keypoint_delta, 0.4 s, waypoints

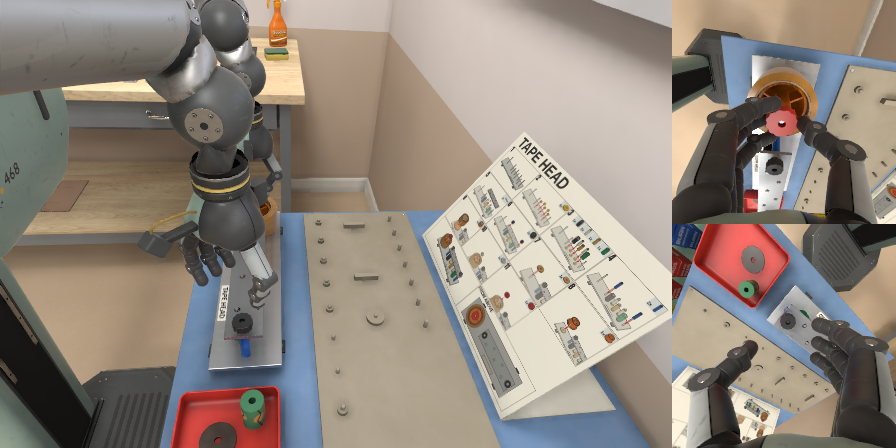R -103 393 356, 1 100 0, -78 0 62, 61, tips 0 -40 145, 23 39 146, 0 39 147, -23 39 146. L -137 475 677, 1 100 -1, 99 -1 17, 32, tips 0 23 144, 23 -12 144, 0 -27 147, -23 -15 145. Base. Camera 583, 4 63 78, 100 -7 0

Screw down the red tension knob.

R500500499t500500500i500500500m500500500r500500500 L498500499477499469520499532t500483494i500499500m500515496r500503499 B500500500
